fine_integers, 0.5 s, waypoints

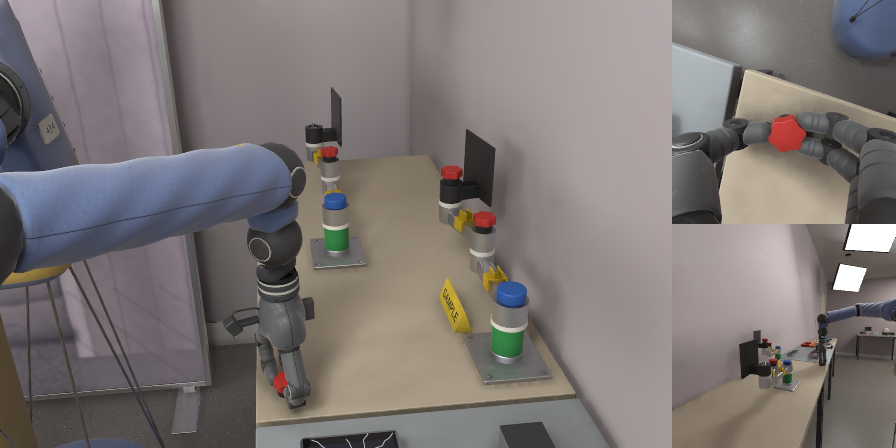R 515 -489 8, 0 0 -100, -16 99 0, 26, tips 0 -24 157, 15 25 159, -15 25 159. Base. Camera 447 -1354 712, 16 88 -44, 98 -19 -3
51528,-48865,826,-2527,31278,71,2638,0,-2418,15703,1517,2467,15903,-1517,2473,15900,0,0,0

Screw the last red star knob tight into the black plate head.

52073,-46416,4832,-2529,31281,67,1191,0,-538,14777,1517,703,15119,-1517,803,15195,-4,-2,-1
